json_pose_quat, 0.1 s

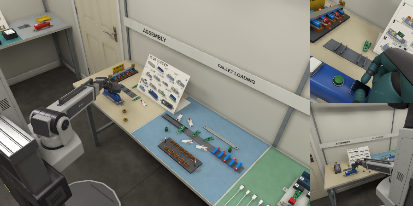R 664 188 886, 7 23 -97, 98 -19 3, 0, tips 18 34 104, 19 61 104, 7 34 81, -8 30 74, -17 31 66. Base. Camera -368 -969 2065, 61 46 -65, 59 -80 -1
{"arm": {"position": [0.664, 0.188, 0.886], "rotation": [0.067, -0.765, -0.632, -0.103], "gripper": 0.000, "thumb": [0.018, 0.034, 0.104], "index": [0.019, 0.061, 0.104], "middle": [0.007, 0.034, 0.081], "ring": [-0.008, 0.030, 0.074], "little": [-0.017, 0.031, 0.066]}, "base": [0.000, 0.000, 0.000]}

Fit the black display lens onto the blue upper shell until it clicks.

{"arm": {"position": [0.665, 0.185, 0.886], "thumb": [0.018, 0.036, 0.103], "index": [0.019, 0.059, 0.103], "middle": [0.006, 0.034, 0.081], "ring": [-0.009, 0.030, 0.073], "little": [-0.017, 0.032, 0.067]}}
